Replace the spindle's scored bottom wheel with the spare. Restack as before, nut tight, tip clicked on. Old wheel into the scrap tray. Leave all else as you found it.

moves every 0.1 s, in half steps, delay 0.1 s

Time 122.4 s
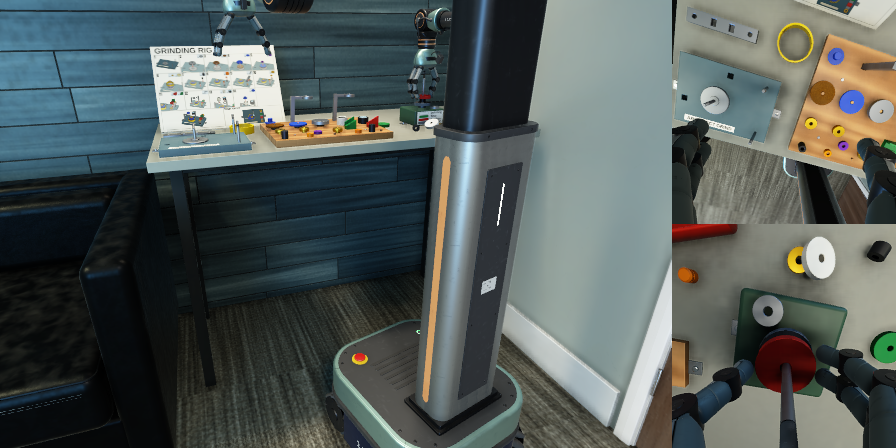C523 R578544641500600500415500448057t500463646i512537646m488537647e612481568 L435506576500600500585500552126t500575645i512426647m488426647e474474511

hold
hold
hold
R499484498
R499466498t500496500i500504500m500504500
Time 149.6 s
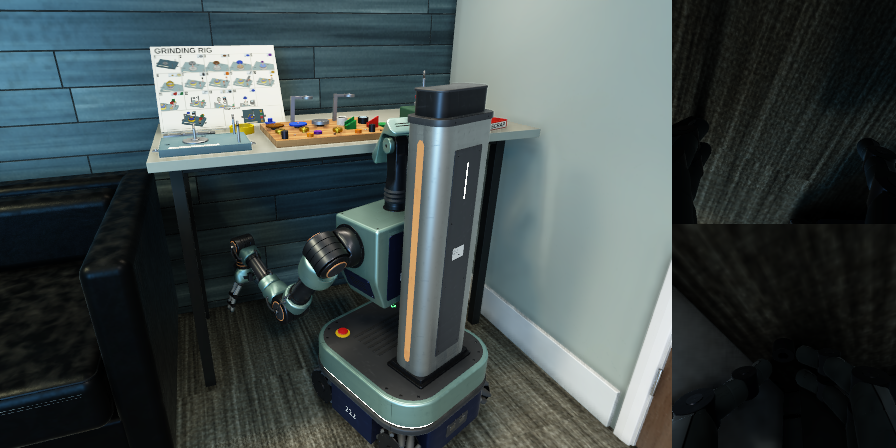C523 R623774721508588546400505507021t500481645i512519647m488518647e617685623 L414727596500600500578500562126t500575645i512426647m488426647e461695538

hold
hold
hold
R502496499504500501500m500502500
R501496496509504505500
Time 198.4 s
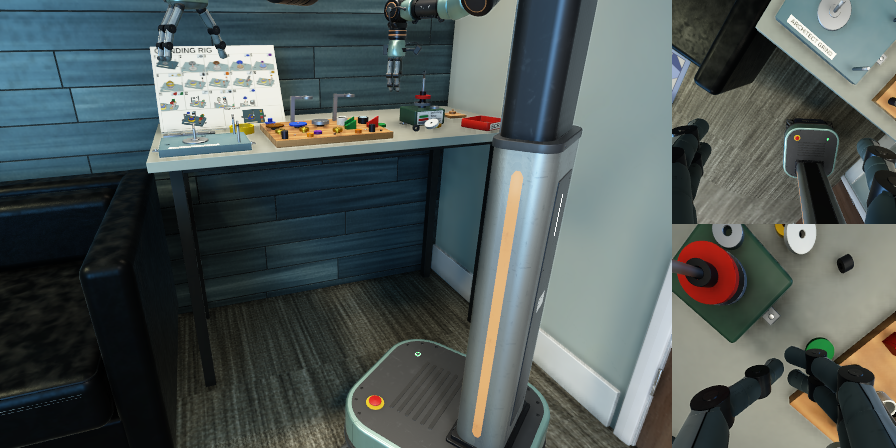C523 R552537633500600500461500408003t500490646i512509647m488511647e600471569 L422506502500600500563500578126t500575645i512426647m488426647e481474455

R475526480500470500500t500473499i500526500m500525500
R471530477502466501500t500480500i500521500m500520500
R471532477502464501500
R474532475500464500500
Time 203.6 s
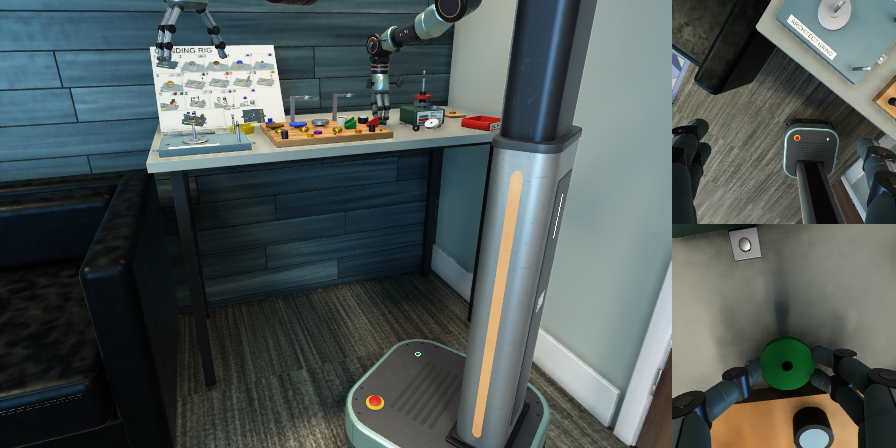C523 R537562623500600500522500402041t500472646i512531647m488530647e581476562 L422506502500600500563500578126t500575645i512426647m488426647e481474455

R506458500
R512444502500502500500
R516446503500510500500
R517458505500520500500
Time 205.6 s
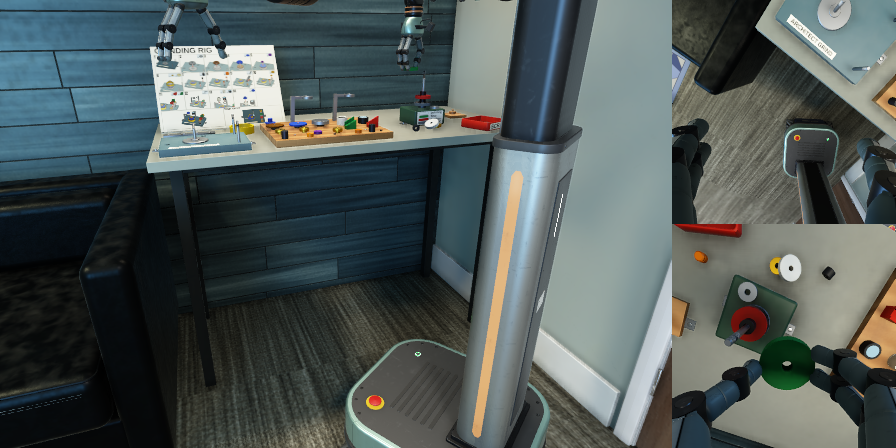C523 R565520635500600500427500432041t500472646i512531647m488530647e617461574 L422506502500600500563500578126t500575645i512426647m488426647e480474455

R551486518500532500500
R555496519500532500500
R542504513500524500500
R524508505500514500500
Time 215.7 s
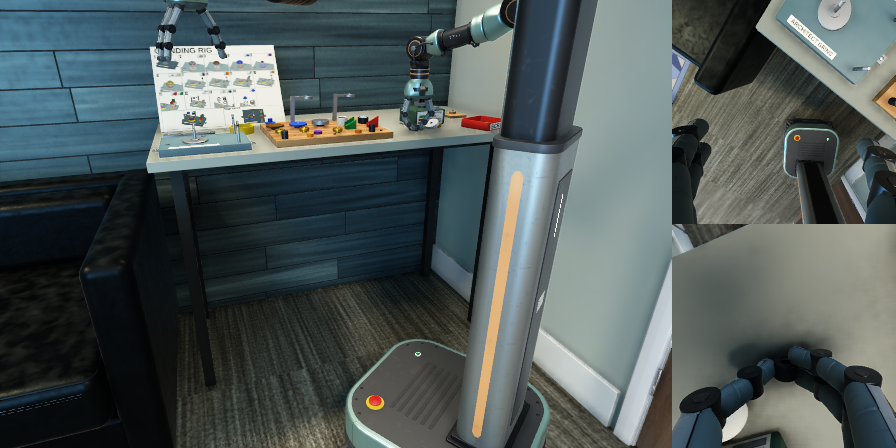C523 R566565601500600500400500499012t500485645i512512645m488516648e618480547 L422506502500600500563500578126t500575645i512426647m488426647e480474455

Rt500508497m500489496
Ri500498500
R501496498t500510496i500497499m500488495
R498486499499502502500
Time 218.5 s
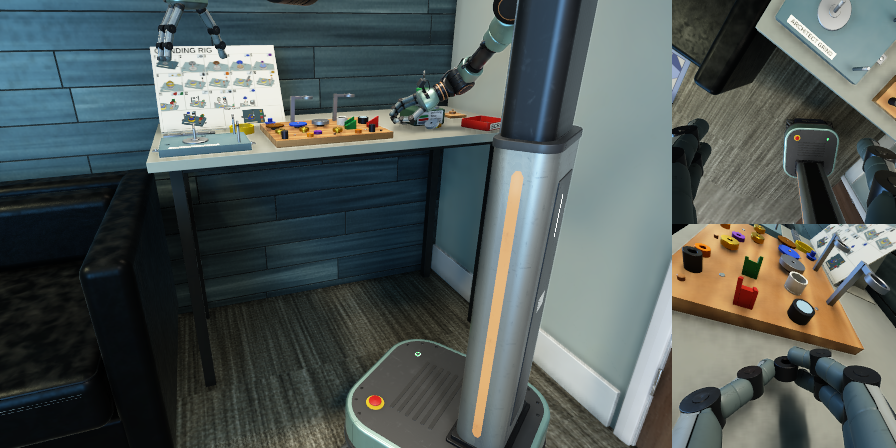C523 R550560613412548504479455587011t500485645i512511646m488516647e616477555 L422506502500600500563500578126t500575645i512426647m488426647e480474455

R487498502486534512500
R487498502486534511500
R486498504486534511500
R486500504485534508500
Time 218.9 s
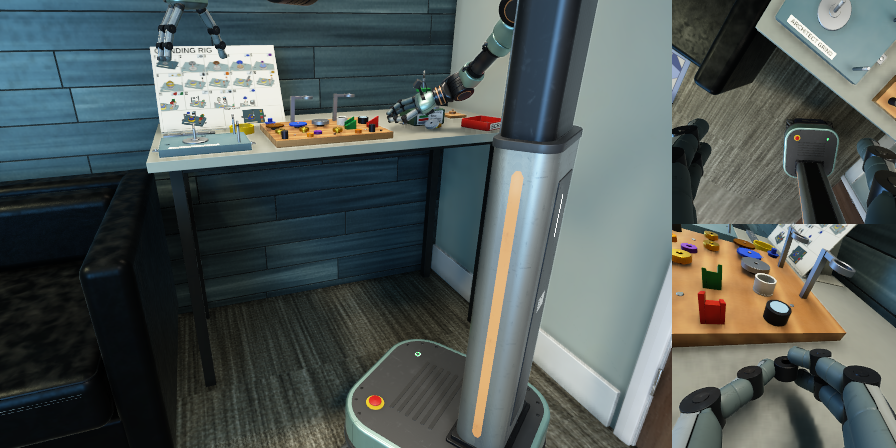C523 R548560615412542521505465593011t500485645i512511646m488516647e618479550 L422506502500600500563500578126t500575645i512426647m488426647e480474455

R486502504485534508500
R486502504485534508500
R489504503486532506500
R491510502490524505500
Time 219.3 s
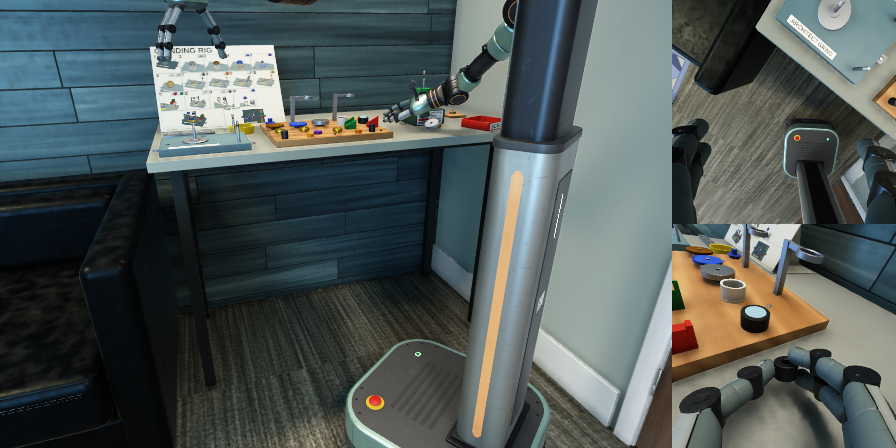C523 R545561616417540538530476592011t500485645i512511646m488516647e619481544 L422506502500600500563500578126t500575645i512426647m488426647e480474455

R494514500495514503500
R498514501498506501500
R498510499
R501504498
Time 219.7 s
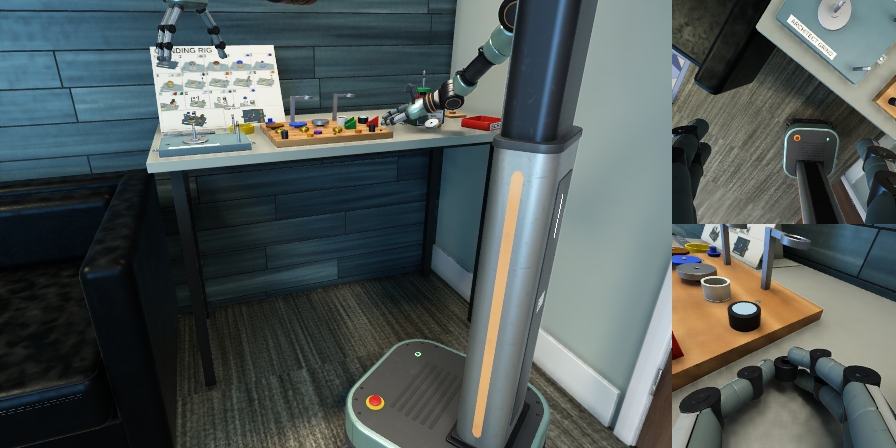C523 R543564617420540544540481590011t500485645i512511646m488516647e616483542 L422506502500600500563500578126t500575645i512426647m488426647e480474455

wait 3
R501498498
Rt500505498i500499500m500493498
Rt500499500i500499500m500499500
Rt500498500i500502500m500501500
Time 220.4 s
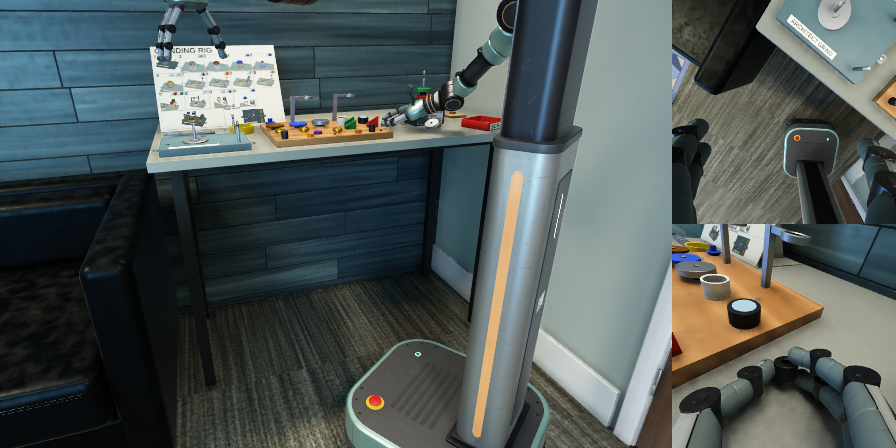C523 R543565617420540544540481590012t500485645i512512646m488516647e615483542 L422506502500600500563500578126t500575645i512426647m488426647e480474455

Rt500498500i500503500m500503500
Rt500497500i500505500m500504500
Rt500493500i500509500m500507499
Rt500494500m500505499
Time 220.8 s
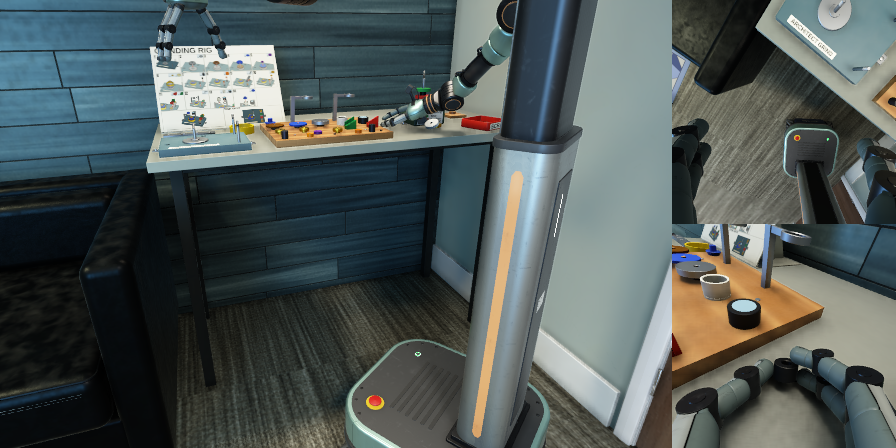C523 R543565617420540544540481590017t500482646i512514646m488519648e615483542 L422506502500600500563500578126t500575645i512426647m488426647e480474455

Ri500506500m500503499
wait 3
Rm500499500
hold
hold
R501484498
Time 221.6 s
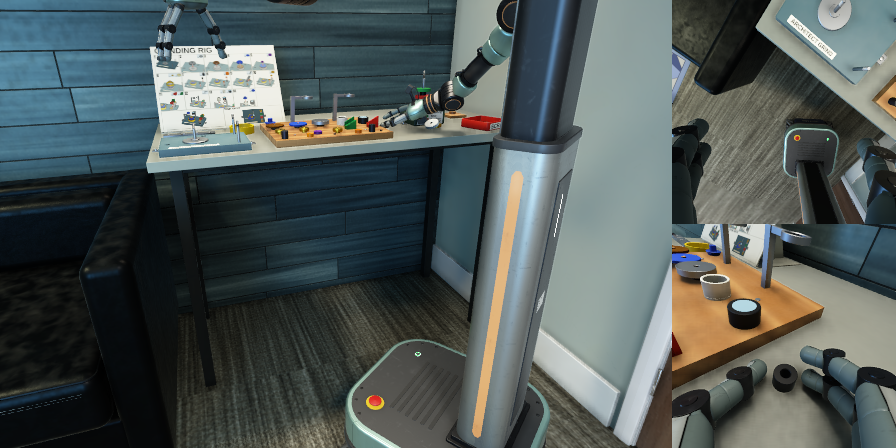C523 R543565617420540544540481590029t500476646i512522646m488523647e615483542 L422506502500600500563500578126t500575645i512426647m488426647e480474455

R501470498502498499500
R502474499509486497500
R502486499516476496500
R502492501518470495500
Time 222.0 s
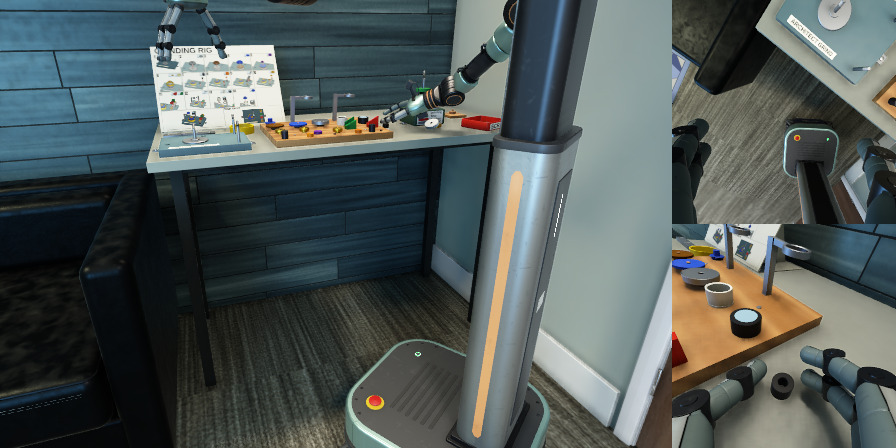C523 R543561617418540542535478591029t500476646i512522646m488522646e619482542 L422506502500600500563500578126t500575645i512426647m488426647e480474455

R501494502521468494500
R502494501521468494500
R502494501521468494500
R502494501521468492500
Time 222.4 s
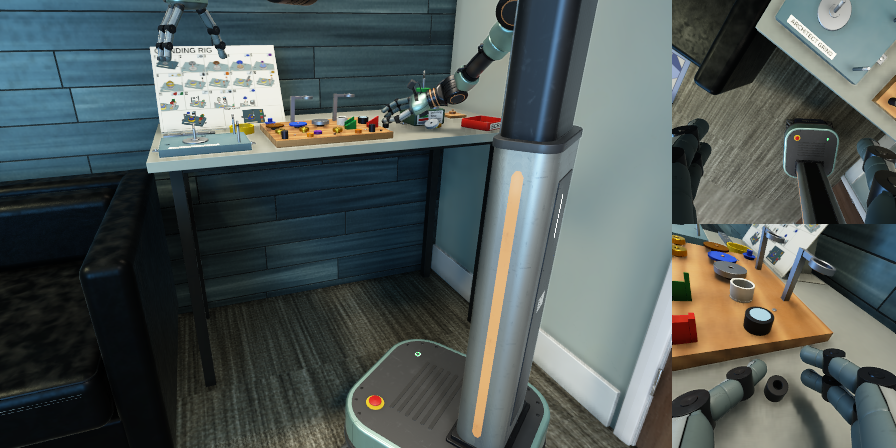C523 R544560617412539528513463592029t500476646i512522646m488522646e616480548 L422506502500600500563500578126t500575645i512426647m488426647e480474455

R502494501521468492500
R501494498519468491500
R500494500519468491500
R500494500521468492500
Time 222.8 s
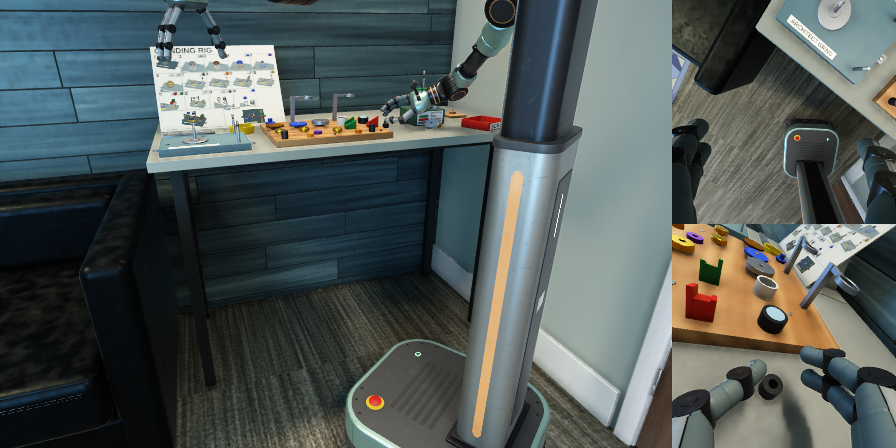C523 R544559617410541513490450586029t500476646i512522646m488522646e611479555 L422506502500600500563500578126t500575645i512426647m488426647e480474455

R500496500522468490500
R500496500520470489500
R502494501518470489500
R500492500521468487500
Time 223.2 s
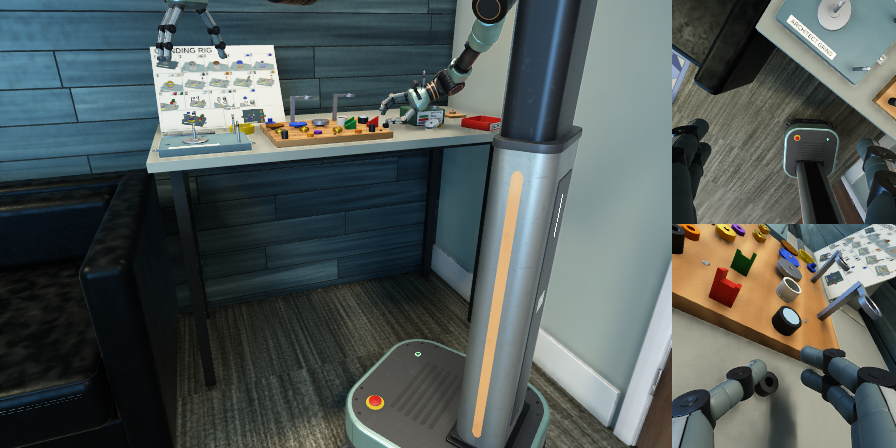C523 R544559618411546499467439572029t500476646i512522646m488522646e605476562 L422506502500600500563500578126t500575645i512426647m488426647e480474455

R500494500521470487500
R498494499521470485500
R499494498519470485500
R499492498519470485500
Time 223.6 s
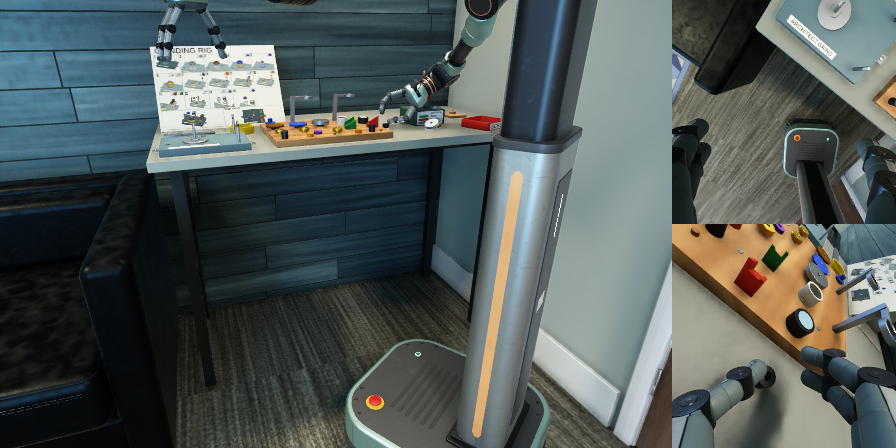C523 R544559618418556487447434553029t500476646i512522646m488522646e602473566 L422506502500600500563500578126t500575645i512426647m488426647e480474455

R501492498519470485500
R501494498520470483500
R498494499520472483500
R499494498518474482500
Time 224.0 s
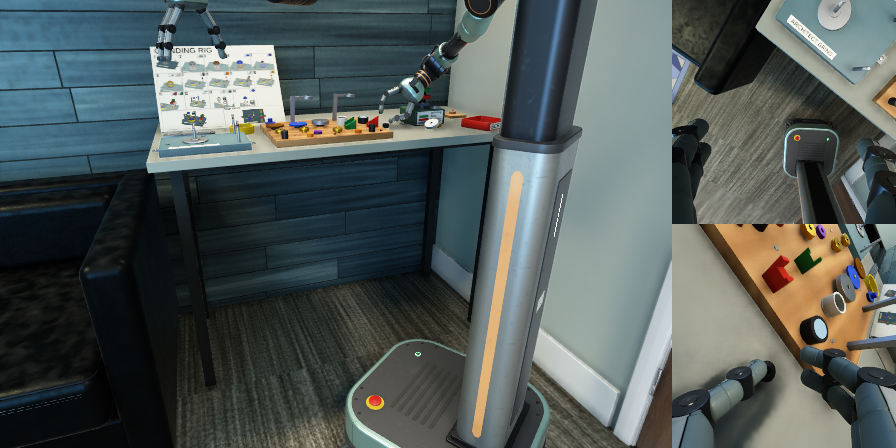C523 R544558618429567478430435529029t500476646i512522646m488522646e602472568 L422506502500600500563500578126t500575645i512426647m488426647e480474455

R499492498518474482500
R499492498520472481500
R499494498521474479500
R497494495520476477500
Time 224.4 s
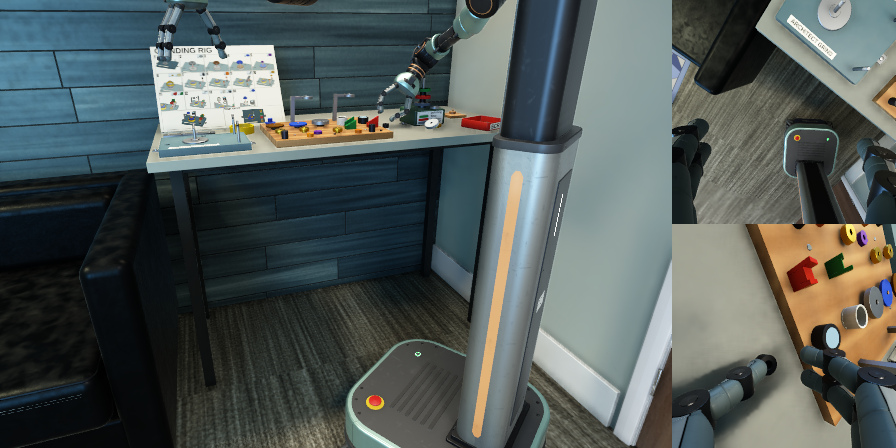C523 R544557618444579476418443505029t500476646i512522646m488522646e603473567 L422506502500600500563500578126t500575645i512426647m488426647e480474455

R497494495520476477500
R497494497520476477500
R499494498520476477500
R497494497520478475500
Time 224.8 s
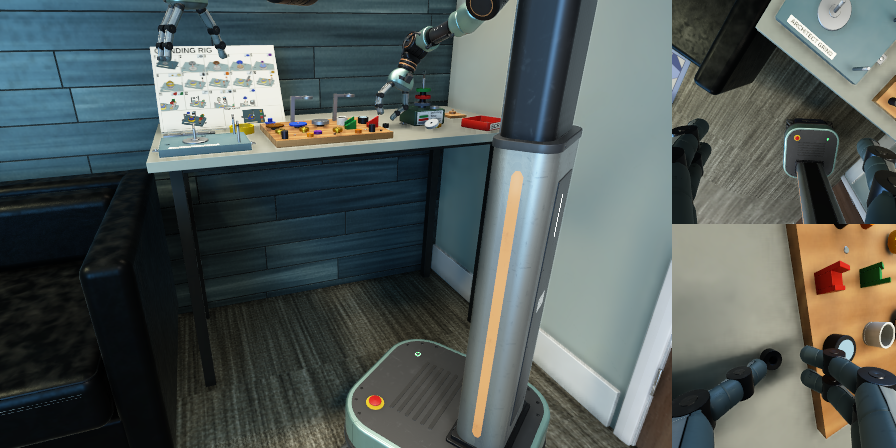C523 R544557618462590480411459482029t500476646i512522646m488522646e602474565 L422506502500600500563500578126t500575645i512426647m488426647e480474455

R497494495519480472500
R497494495521482473500
R499496496521484473500
R499498496518484474500
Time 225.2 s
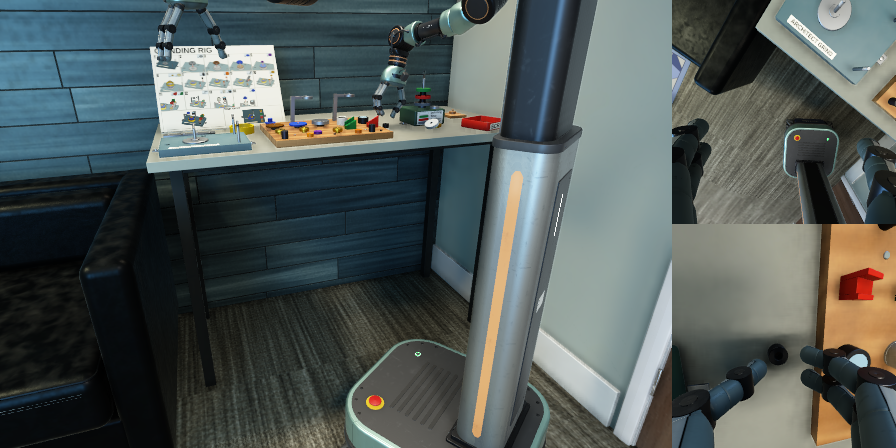C523 R544556618483598490409480464029t500476646i512522646m488522646e598477562 L422506502500600500563500578126t500575645i512426647m488426647e480474455

R497496497516486476500
R499496498511492485500
hold
hold
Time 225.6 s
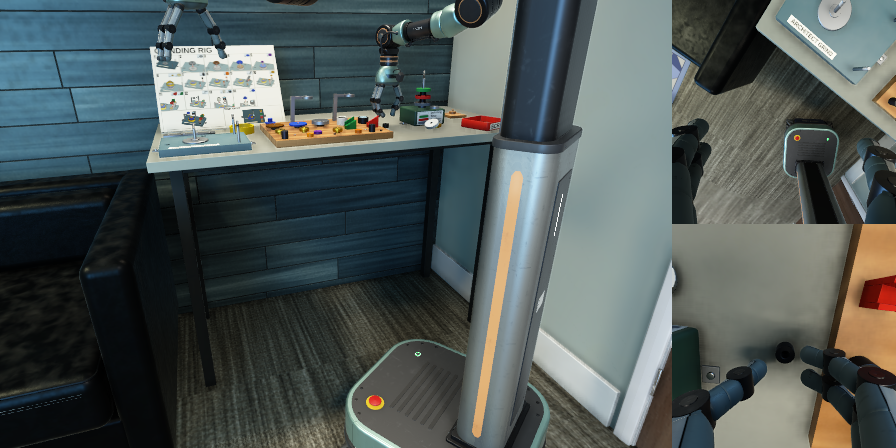C523 R543556618500600500411500454029t500476646i512522646m488522646e593479558 L422506502500600500563500578126t500575645i512426647m488426647e481474455

hold
R501510498
R501522498
R498526499
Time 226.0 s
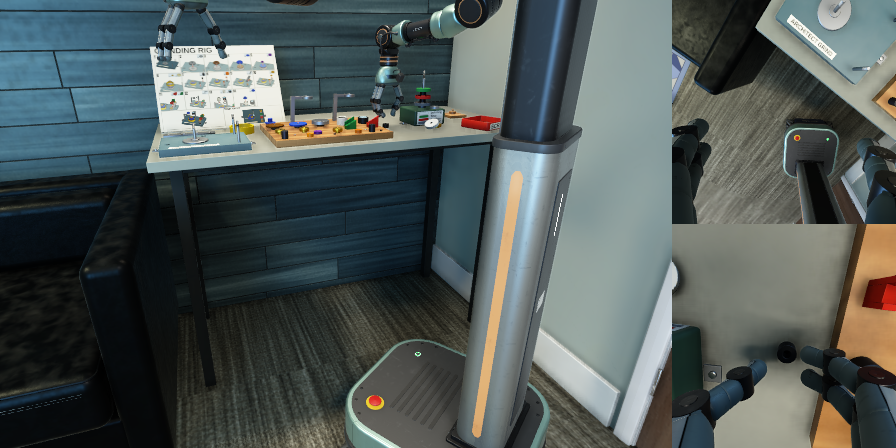C523 R544557618500600500411500454029t500476646i512522646m488522646e593479558 L422506502500600500563500578126t500575645i512426647m488426647e481474455

R498528499
R501524498
R501520496
hold
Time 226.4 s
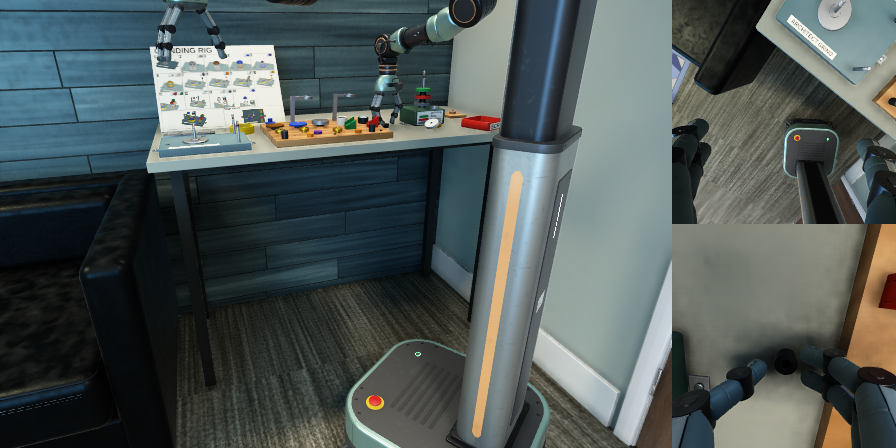C523 R543564618500600500411500454029t500476646i512522646m488522646e590479558 L422506502500600500563500578126t500575645i512426647m488426647e481474455

hold
R502498499
Rt500505500i500496500m500495500
hold
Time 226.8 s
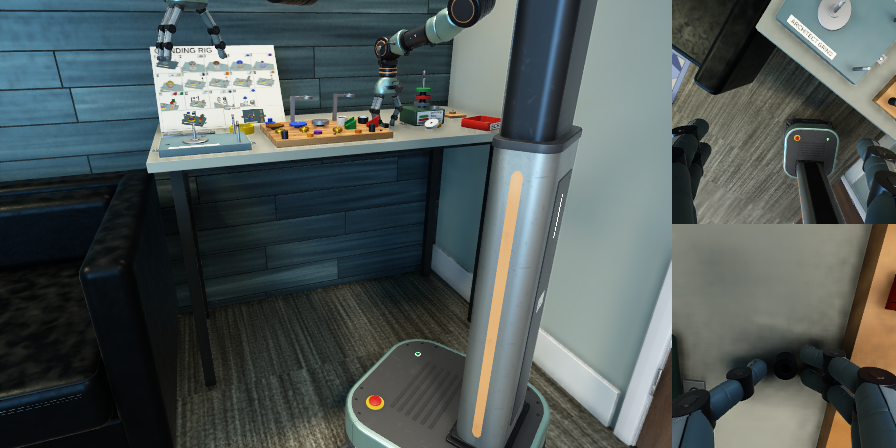C523 R543565618500600500411500454029t500476646i512522646m488522646e589479558 L422506502500600500563500578126t500575645i512426647m488426647e481474455

Rt500505500i500496500m500495500
Rt500505500i500496500m500495500
Rt500505500i500496500m500495500
Rt500505500i500496500m500495500
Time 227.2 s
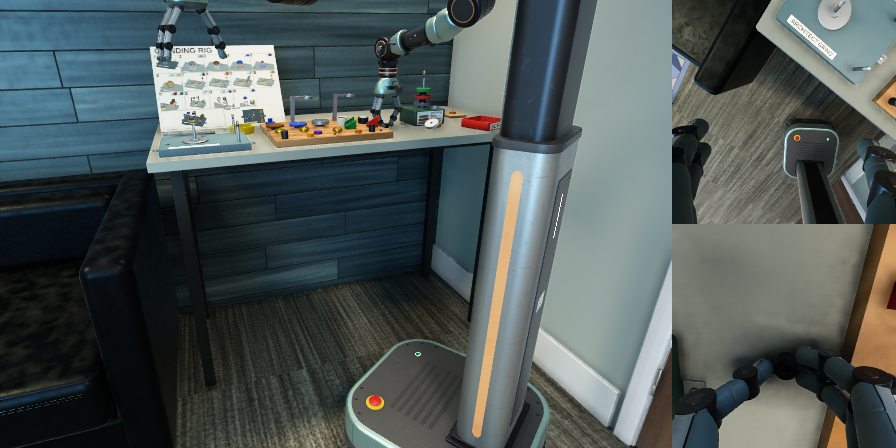C523 R543565618500600500411500454018t500482646i512518646m488517647e589479558 L422506502500600500563500578126t500575645i512426647m488426647e481474455

Rt500505500i500496500m500495500
Rt500500499i500496501m500500499
Rt500505498i500497499m500496498
Rt500510496i500494498m500492497
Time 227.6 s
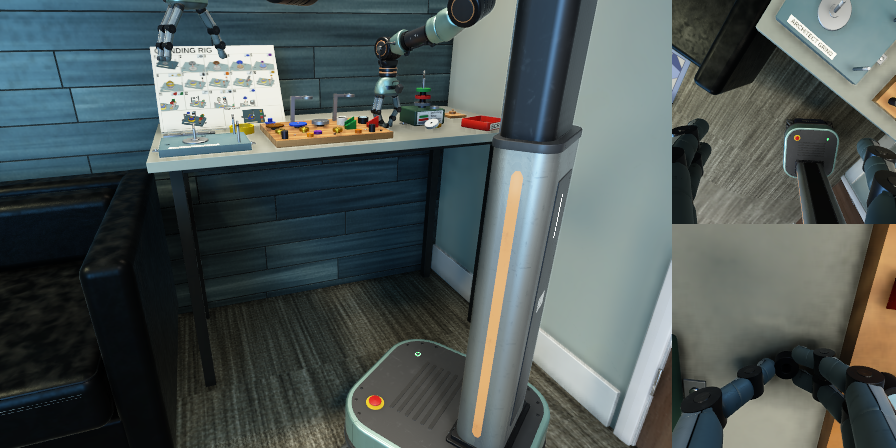C523 R543565618500600500411500454013t500484646i512515647m488515647e589479558 L422506502500600500563500578126t500575645i512426647m488426647e481474455

Rt500513495i500493496m500491497
Rt500509496i500495497m500493497
Rt500509496i500494497
Rt500509497m500492498
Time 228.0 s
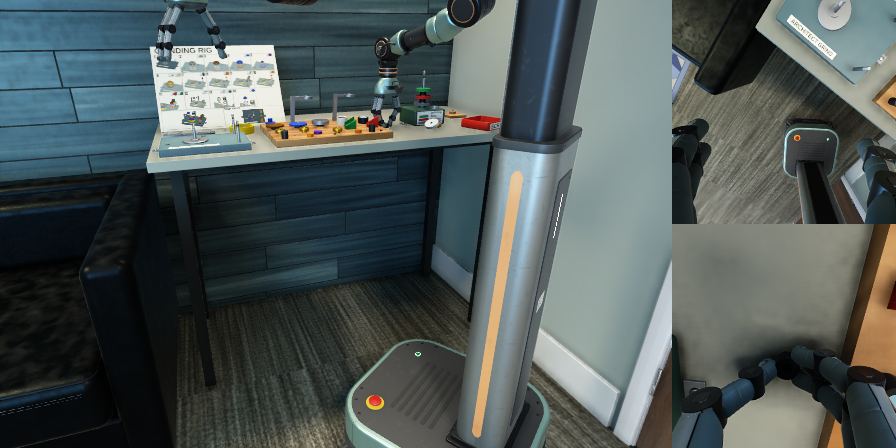C523 R543565618500600500411500454011t500486645i512515646m488514646e589479558 L422506502500600500563500578126t500575645i512426647m488426647e480474455

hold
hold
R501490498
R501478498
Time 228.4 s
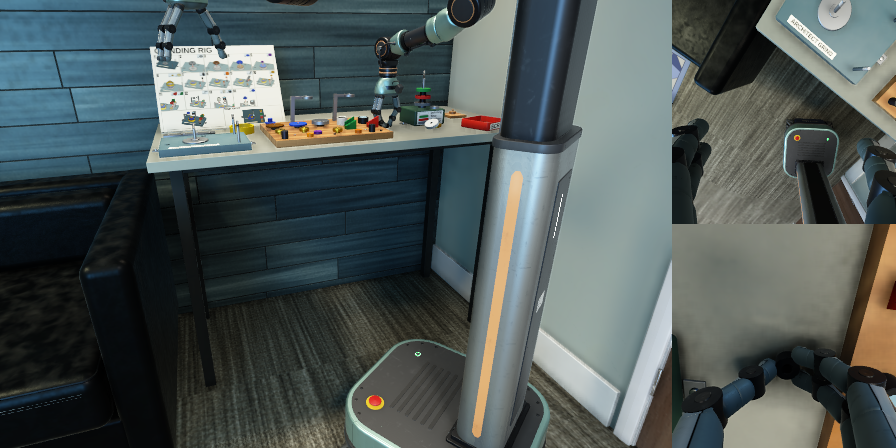C523 R543565618500600500411500454011t500486645i512515646m488514647e589479558 L422506502500600500563500578126t500575645i512426647m488426647e481474455

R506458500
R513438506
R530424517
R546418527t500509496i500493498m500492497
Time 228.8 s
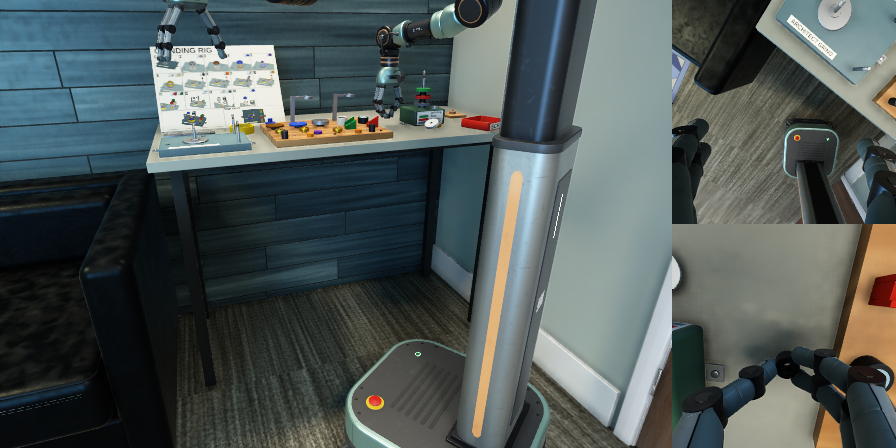C523 R545555619500600500411500454011t500486645i512515646m488513647e594479559 L422506502500600500563500578126t500575645i512426647m488426647e481474455

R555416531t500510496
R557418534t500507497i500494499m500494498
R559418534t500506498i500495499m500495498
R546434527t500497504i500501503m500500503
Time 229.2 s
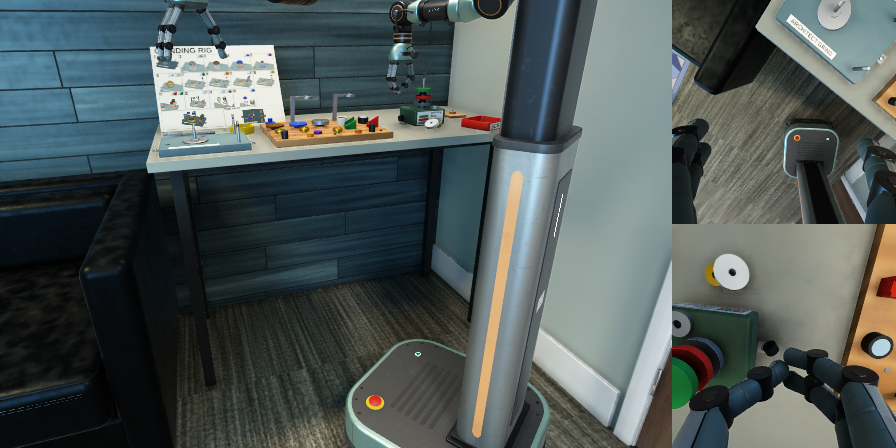C523 R557538627500600500411500454000t500496642i512507644m488506644e607473565 L422506502500600500563500578126t500575645i512426647m488426647e480474455

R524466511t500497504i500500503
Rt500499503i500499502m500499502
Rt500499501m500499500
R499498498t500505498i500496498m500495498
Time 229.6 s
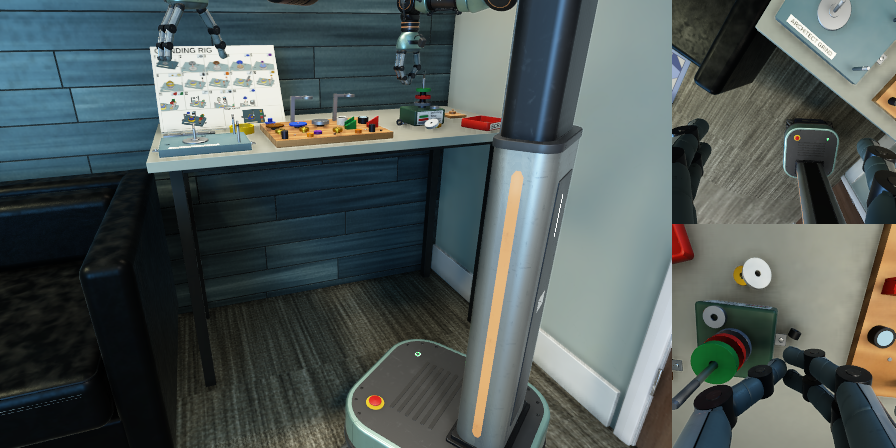C523 R561532630500600500411500454000t500494645i512507647m488506647e614468569 L422506502500600500563500578126t500575645i512426647m488426647e480474455

Rt500510495i500492496m500491496
Rt500513494i500491496m500489495
R499504496500490500500t500506496i500497498m500495497
R498516493500478500500t500489500i500511501m500511500
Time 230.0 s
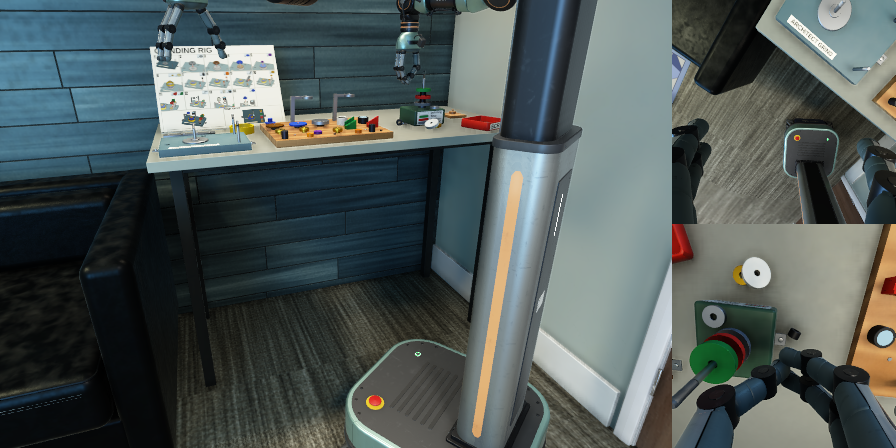C523 R561532630500600500411500454000t500497644i512504645m488503646e614468569 L422506502500600500563500578126t500575645i512426647m488426647e480474455

R494524492500468500500t500475502i500524502m500523501
R493524494500466500500t500473502i500525501m500524501
R493526494500464500500m500519501
R494526492502464501500
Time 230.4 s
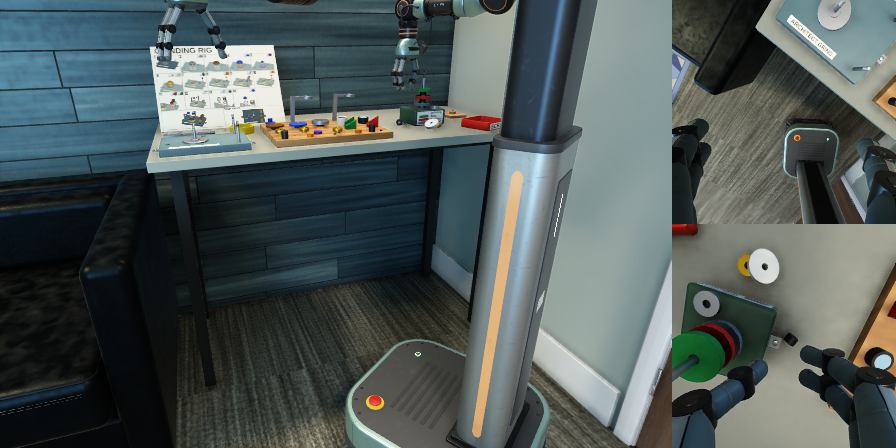C523 R560537629500600500424500435034t500473646i512525647m488524647e611470568 L422506502500600500563500578126t500575645i512426647m488426647e480474455

R496526493502464501500m500505500
R496526493500464500500
R493526494500464500500
R494528492500464500500
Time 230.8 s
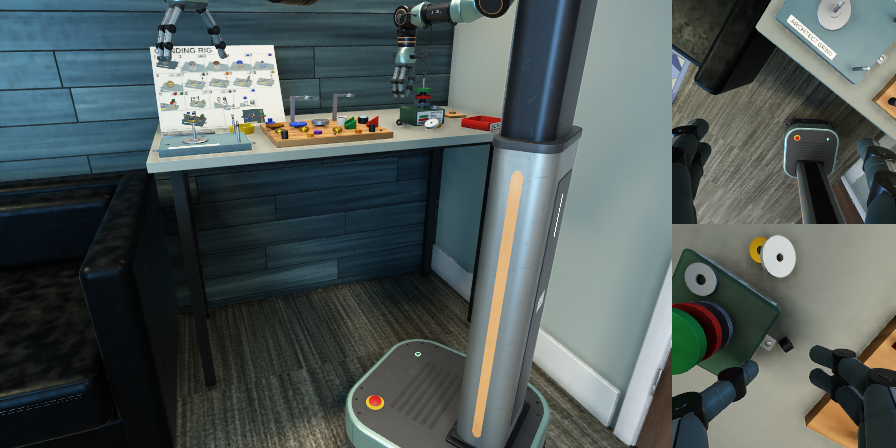C523 R559543628500600500444500417045t500468646i512530646m488531647e608472566 L422506502500600500563500578126t500575645i512426647m488426647e480474455

R494526492502464501500
R493526494502464501500
R493526494500466500500
R493526494500464500500
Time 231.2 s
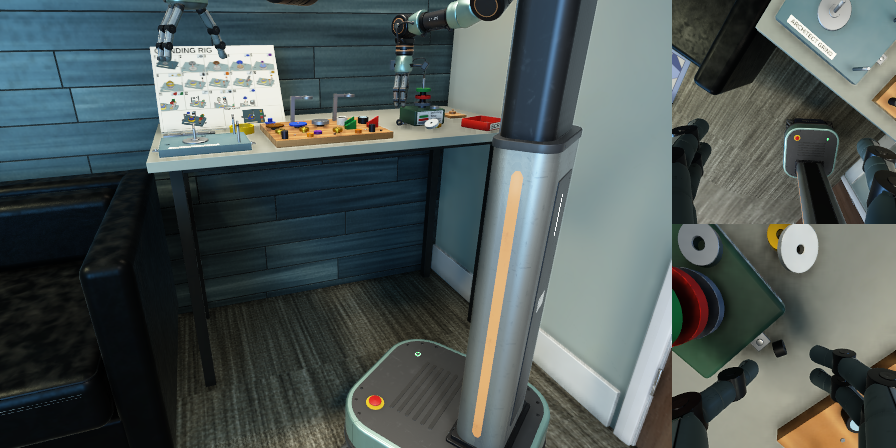C523 R557550627500600500468500405045t500468646i512531646m488531647e605474564 L422506502500600500563500578126t500575645i512426647m488426647e480474455

R494524492500466500500
R496522493502468501500
R497514495502478501500
R499504496500492500500
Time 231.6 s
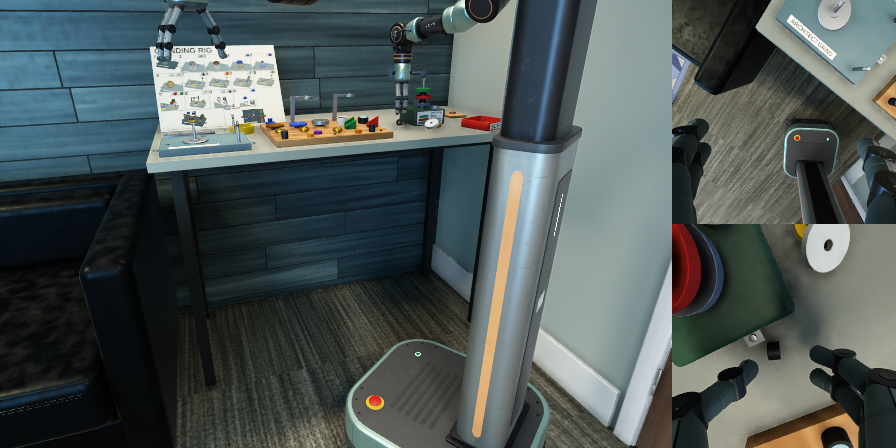C523 R556555626500600500492500400045t500468646i512531646m488531647e601476563 L422506502500600500563500578126t500575645i512426647m488426647e481474455

R501498498
hold
hold
R502506499
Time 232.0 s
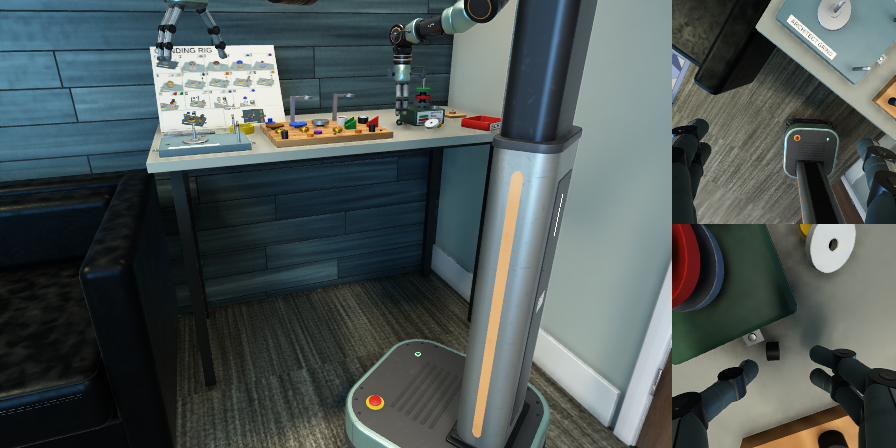C523 R556556626500600500494500400045t500468646i512531646m488531647e601476563 L422506502500600500563500578126t500575645i512426647m488426647e480474455

R502520499500498500500
R503526497
R503522497
R501518496
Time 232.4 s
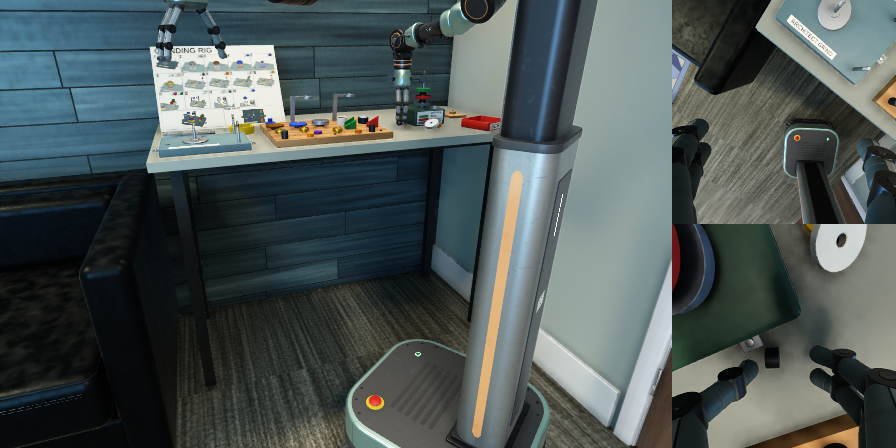C523 R556560626500600500495500400045t500468646i512531646m488531647e599476563 L422506502500600500563500578126t500575645i512426647m488426647e480474455

R499514496
R500508494
R500500492
R501496490
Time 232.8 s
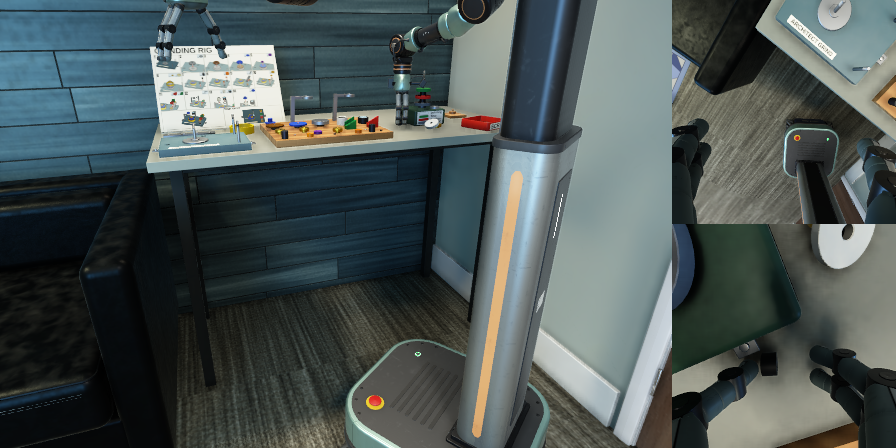C523 R556563626500600500495500400045t500468646i512531646m488531647e597476563 L422506502500600500563500578126t500575645i512426647m488426647e480474455

R501494490
R502492492
R502492492
R500494492
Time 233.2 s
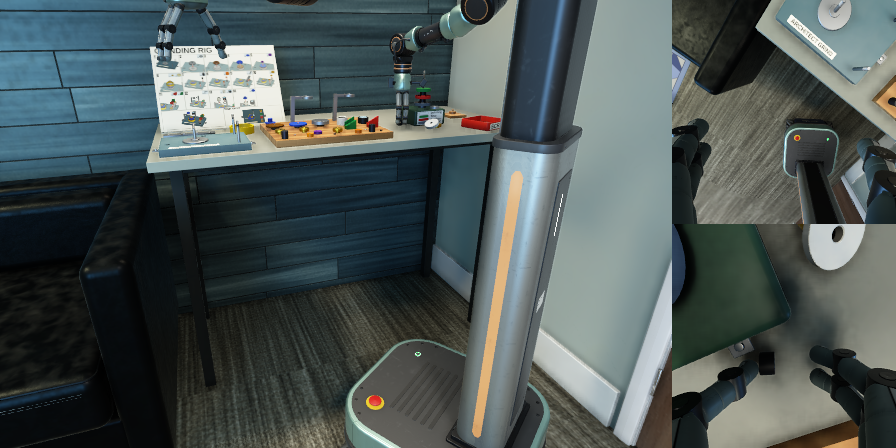C523 R556562624500600500495500400045t500468646i512531646m488531647e598477562 L422506502500600500563500578126t500575645i512426647m488426647e480474455

R501496490
R501494490
R501494490
R500496492
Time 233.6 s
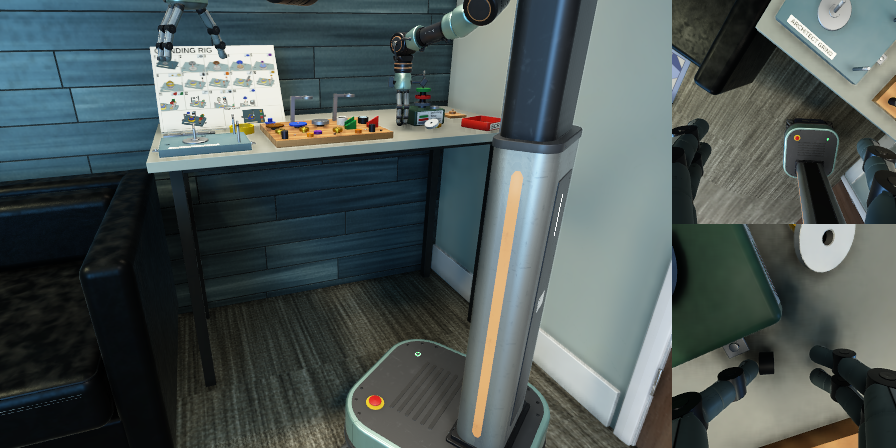C523 R556562623500600500495500400045t500468646i512531646m488531647e600477561 L422506502500600500563500578126t500575645i512426647m488426647e480474455

R500496492
R500496492
R499496489
hold
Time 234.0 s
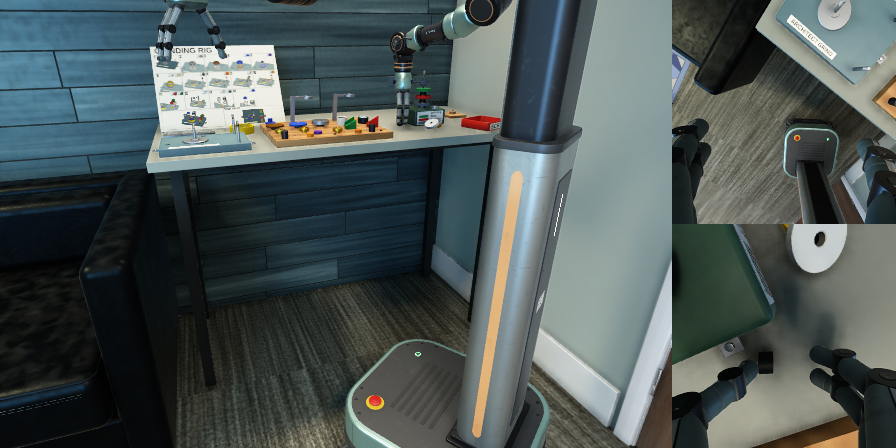C523 R556561621500600500495500400045t500468646i512531646m488531647e601478560 L422506502500600500563500578126t500575645i512426647m488426647e480474455

hold
hold
hold
hold
